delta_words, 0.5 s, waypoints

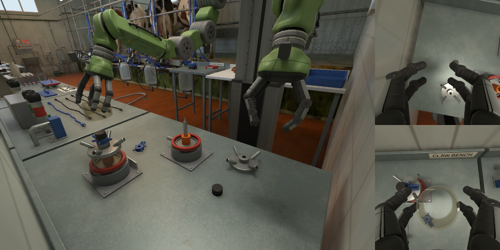R -317 174 539, -30 89 -35, -76 0 65, 103, tips 18 -60 147, 18 59 146, -18 48 147, -18 -48 147. L 171 164 337, -21 91 -35, -85 0 52, 46, tips 19 31 147, 18 -30 147, -18 -31 146, -18 31 147. Base. Camera 383, -2 44 90, 100 4 0

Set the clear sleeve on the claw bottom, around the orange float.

R right 27 up 3 near 13 ccw 3 close 1t500500500i500500500m500484499r500516499 L left 5 down 2 near 1 tipaway 0 open 1i500500500m500500500r500500500 B500500500
